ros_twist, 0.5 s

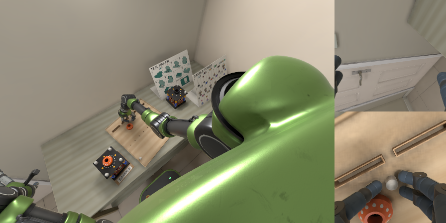R 648 -120 27, -1 -9 -100, -17 -98 9, 22, tips 0 -20 145, 12 19 147, -12 19 146. L 524 427 301, 80 37 -47, -43 -20 -88, 126, tips 0 75 145, 12 -74 147, -12 -74 147. Base. Head -40 57. Camera 88 -44 901, 41 -34 -84, -64 -77 0

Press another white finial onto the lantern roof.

right_twist: {linear: {x: 0.001, y: -0.001, z: -0.005}, angular: {x: 0.00, y: 0.00, z: 0.00}}
right_gripper: {position: 0.009}
right_thumb: {thumb_x: 0.000, thumb_y: 0.012, thumb_z: -0.001}
right_index: {index_x: 0.000, index_y: -0.017, index_z: 0.000}
right_middle: {middle_x: 0.000, middle_y: -0.013, middle_z: 0.000}
left_twist: {linear: {x: 0.000, y: 0.000, z: 0.000}, angular: {x: 0.00, y: 0.00, z: 0.00}}
left_gripper: {position: 0.126}
left_thumb: {thumb_x: 0.000, thumb_y: 0.000, thumb_z: 0.000}
left_index: {index_x: 0.000, index_y: 0.000, index_z: 0.000}
left_middle: {middle_x: 0.000, middle_y: 0.000, middle_z: 0.000}
cmd_vel: {linear: {x: 0.000, y: 0.000}, angular: {z: 0.000}}
head: {pan: 0.00, tilt: 0.00}
